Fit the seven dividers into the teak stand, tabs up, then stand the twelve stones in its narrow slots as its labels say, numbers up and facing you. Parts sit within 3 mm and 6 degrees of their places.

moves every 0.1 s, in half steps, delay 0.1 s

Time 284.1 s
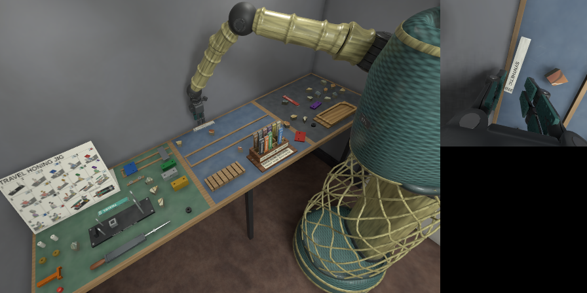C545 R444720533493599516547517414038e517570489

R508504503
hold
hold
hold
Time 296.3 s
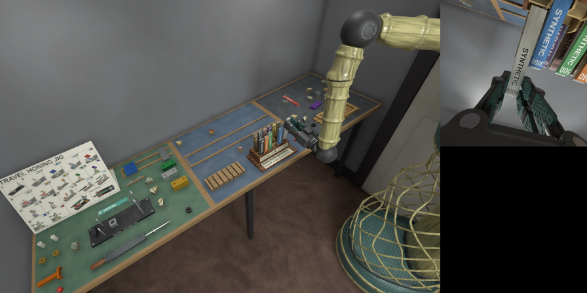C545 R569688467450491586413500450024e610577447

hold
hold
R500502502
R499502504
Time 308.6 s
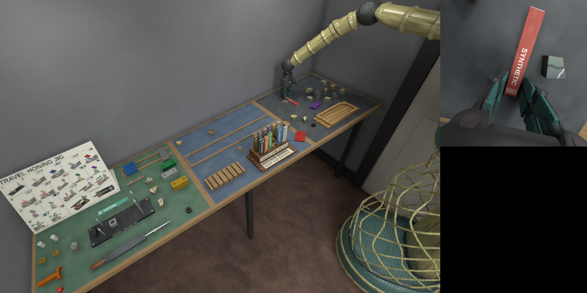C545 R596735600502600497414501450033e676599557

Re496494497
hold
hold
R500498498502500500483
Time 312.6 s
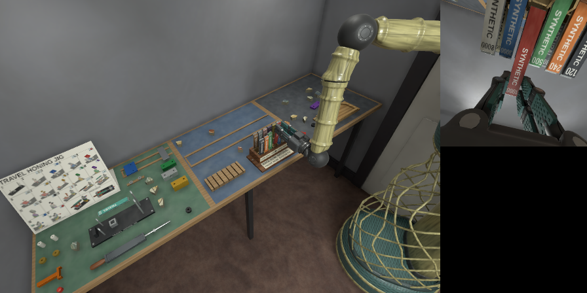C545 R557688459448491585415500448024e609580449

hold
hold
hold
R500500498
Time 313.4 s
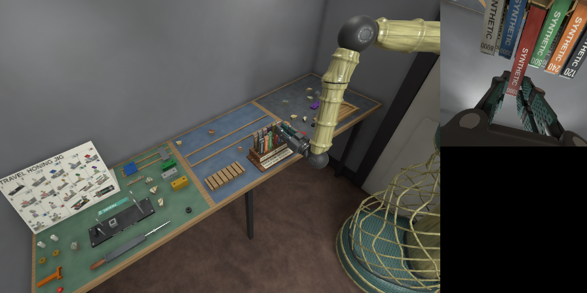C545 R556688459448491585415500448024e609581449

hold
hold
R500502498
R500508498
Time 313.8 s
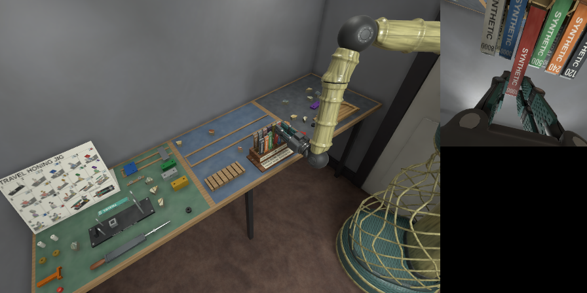C545 R557688459448491585415500448024e609581449

R500512498
R500510498
R500510500
R500510502
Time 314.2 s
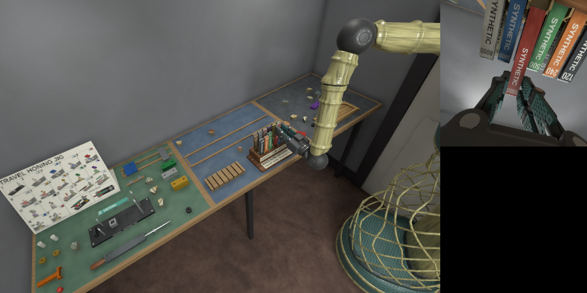C545 R556690459448491585415500448024e609583449

R500510502
R500510502
R500510502
R500510502
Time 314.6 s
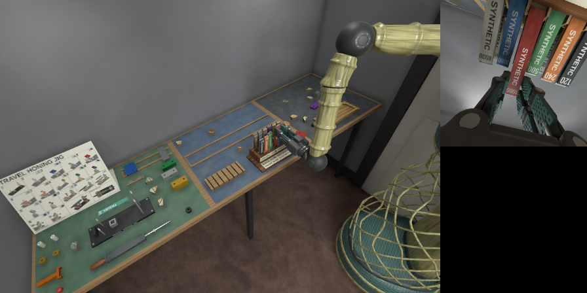C545 R556693459448491585415500448024e609586449

R500510502
R500510502
R500508500498500500500
R500508500
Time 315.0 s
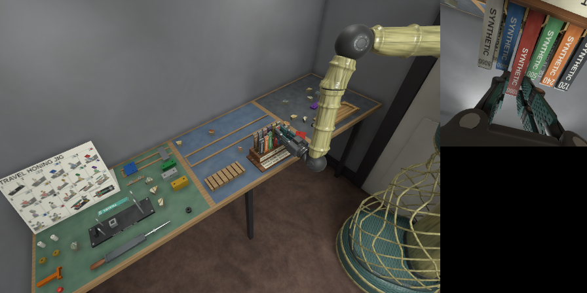C545 R556695460448491585415500448024e608588449

R500508502498500498500
R500508502498500498500
R498508502
R500510502498500500500
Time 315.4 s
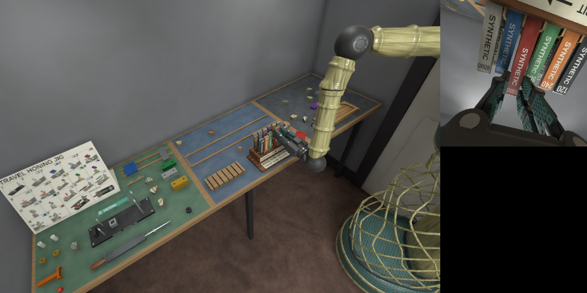C545 R556697460448493585415500448024e608589449

R500510502
R500508500498498500500
R500508500
R500508500498500498500
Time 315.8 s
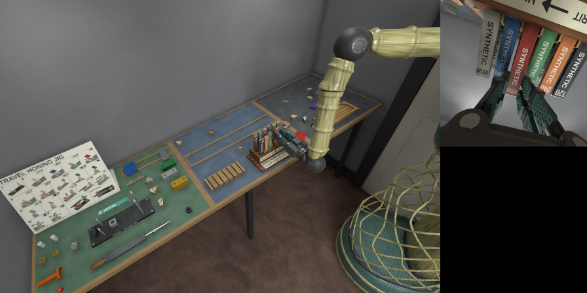C545 R556699460447495585415500447024e608590450

R500510502
R498510502498500500500
R498510500
R500508500498500500500
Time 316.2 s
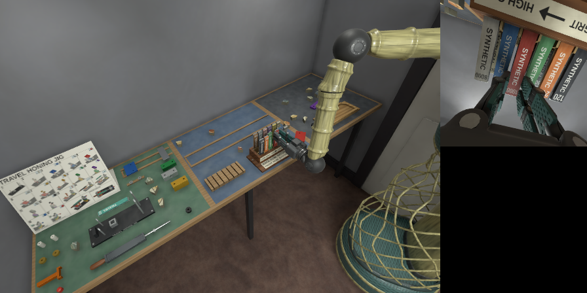C545 R555701461447496585415500447024e608592450

R500506500
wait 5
R502498498
hold
hold
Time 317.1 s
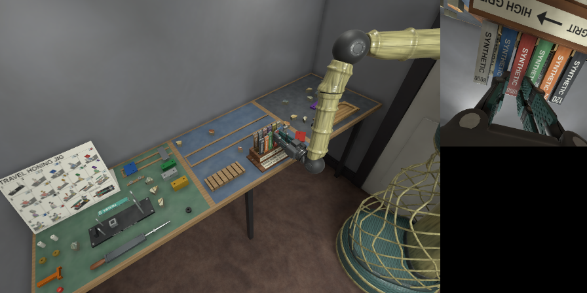C545 R555702461448496585415500447024e608593450

hold
R500500502495500495500
R497502504491500492500
R500502502491500494500
R500504500
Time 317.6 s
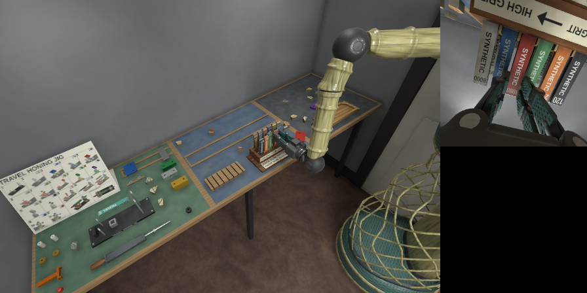C545 R555702461448500585415501448024e608591452

R500506498496500497500
R502506498
hold
R502502498498500500514
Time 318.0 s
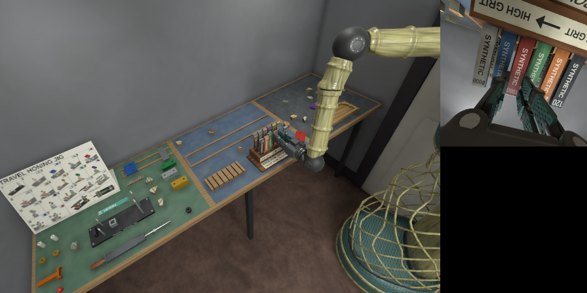C545 R555703462448502585415501448024e608591453

hold
hold
hold
hold
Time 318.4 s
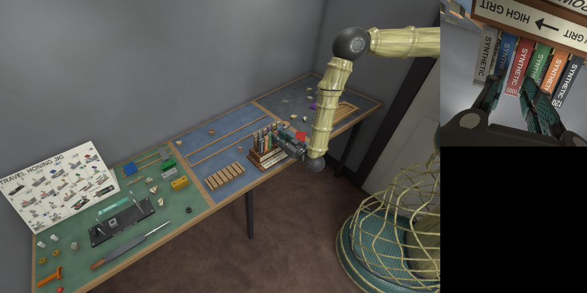C545 R555704461448503585415500448038e608591453

R503500496
R506498489
R512498478
R517494473498500498500
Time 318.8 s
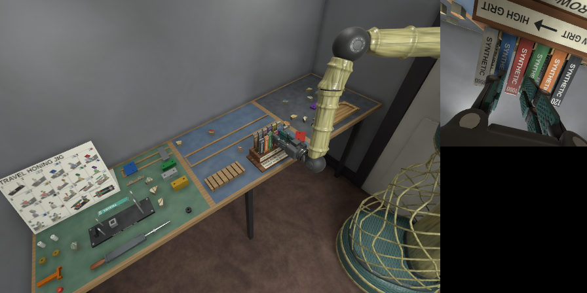C545 R556704460448503585415500448038e608591452

R520478479485500491500
R519458495471500483462
R511442520458502474500
R501434541451502469500
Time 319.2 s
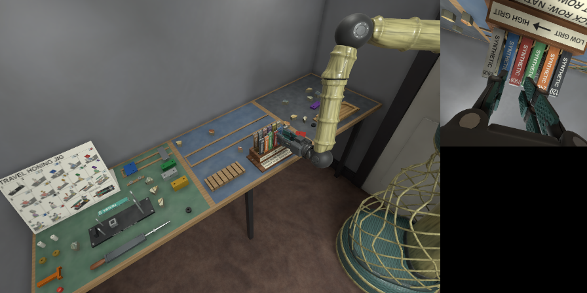C545 R560698457449520583415501447024e610582457

R494442554447500466500e567380638
R492460555447500468500e571384604
R489474551450500471500e563402570
R488484547460500476500e554440573
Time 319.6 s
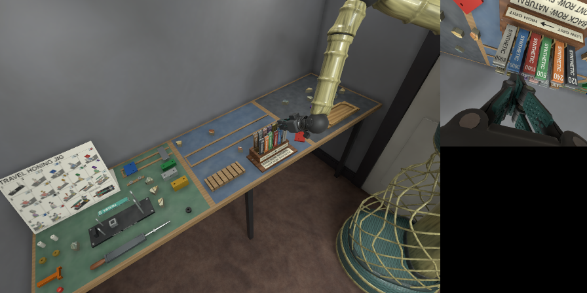C545 R559688468459560568415501448000e622556481

R487502536474500485500e533484563
R488520530
R486526524496500497500
R487526516
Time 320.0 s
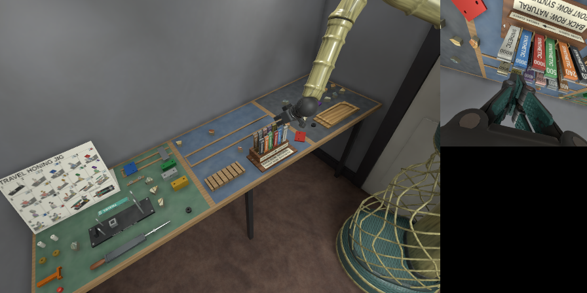C545 R556689476465574558415501448000e629550492

R492520511
R499514508
R502508502
R503502494
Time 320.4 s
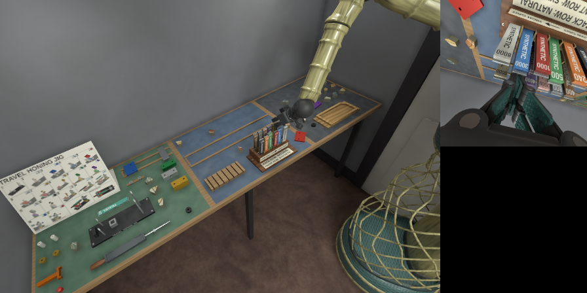C545 R555693478466574557415501448000e628554494

R504498491
R506498491
R505500493
R503498494
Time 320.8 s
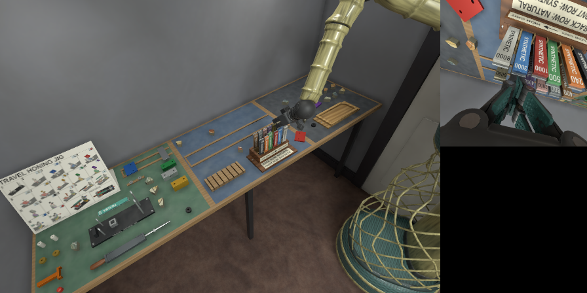C545 R556693476466574557415501448000e627554493

R504488491
R505474485
R485470473
R456474462
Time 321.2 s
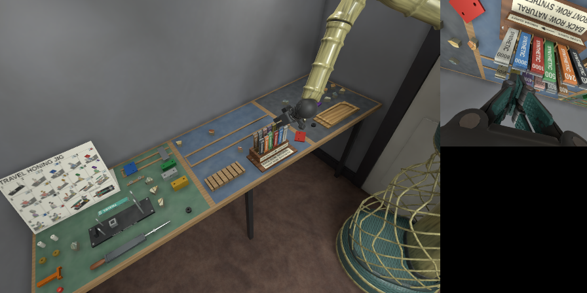C545 R556690474466574557415501448000e628552492

R438488460
R436504472
R453518492
R476522510
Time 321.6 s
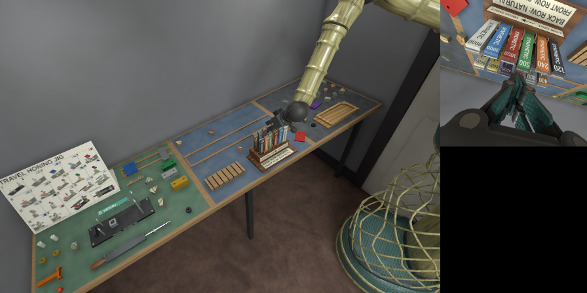C545 R544689467466575557415501448000e624554486

R489522516
R494520511
R497512504
R503504496
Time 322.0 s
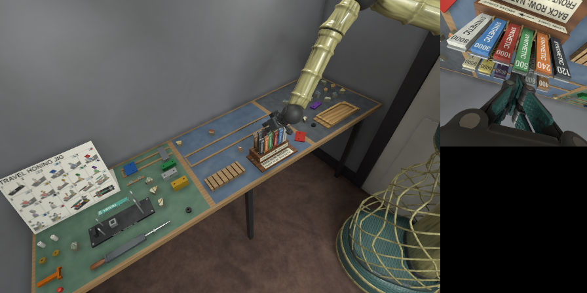C545 R541693469466575557415501448000e622559486

R507500493
R508498491
R503498492
R503498492
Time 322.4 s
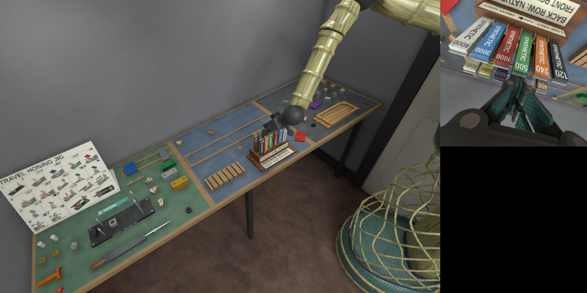C545 R542693468466574557415501448000e622559485

R506492491
R506480489
R511464482
R517454473
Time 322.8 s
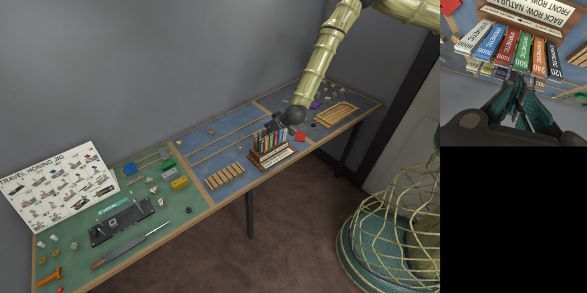C545 R543690466466574557415501448000e622557484

R517458473
R512468480
R506484491
hold
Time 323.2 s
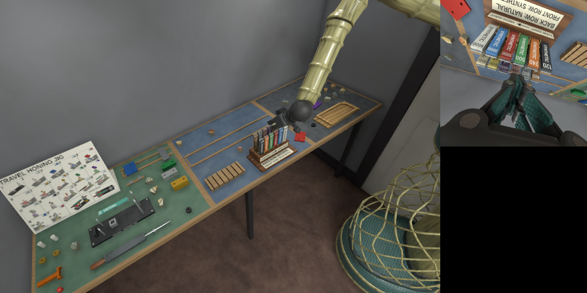C545 R546682461465574557415501448000e625550483

R500500500
hold
R500498498500500500540
R503486492500500500540
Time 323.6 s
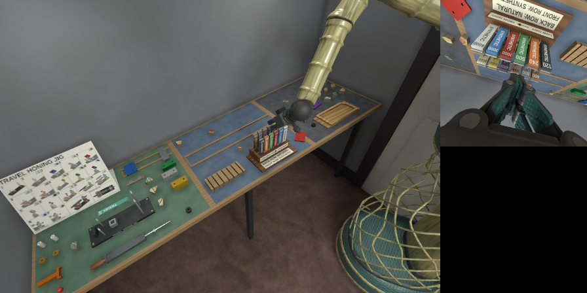C545 R546682461466574557415501448000e625550483

R508470487500500500540
R517446475500500500540
R523424463500500500540
R526406458
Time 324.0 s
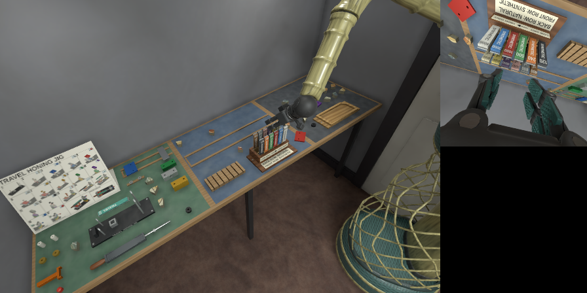C545 R549674457465574557415501448065e627545482

R527398454e536434492
R526402456
R524412460
R520434469
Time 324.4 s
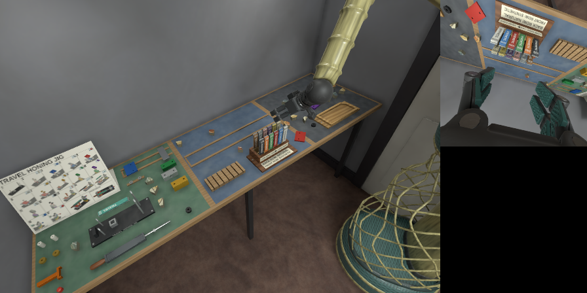C545 R555653448465575557415500448080e635531480

R512458480
R506480491
hold
hold
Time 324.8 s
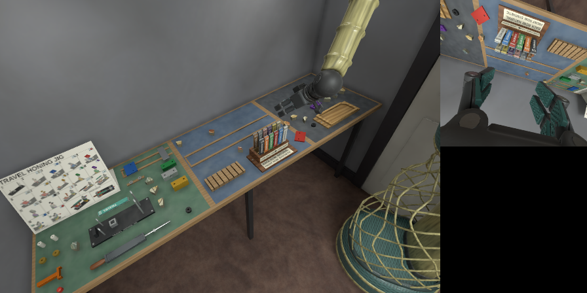C545 R557645444466575557415501448080e639524478

hold
hold
hold
hold
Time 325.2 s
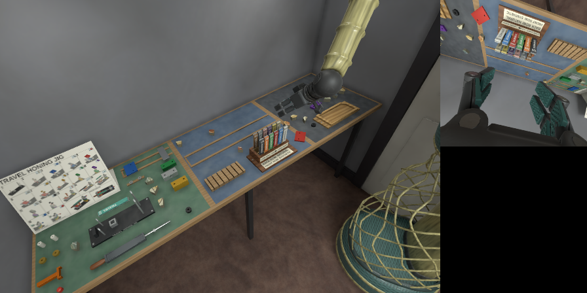C545 R557645444466575557415501448080e639524478

hold
hold
hold
hold
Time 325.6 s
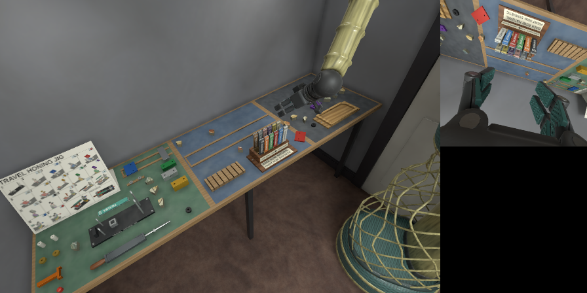C545 R557645444466575557415501448080e639524478

hold
hold
hold
hold
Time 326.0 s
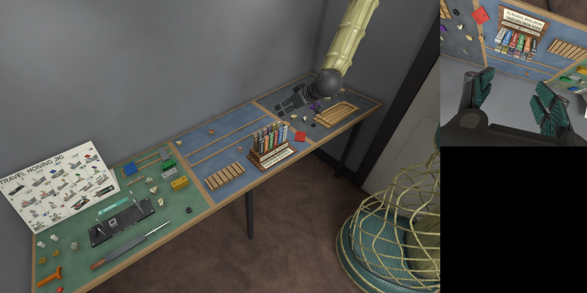C545 R557645444466575557415501448080e639524478

done
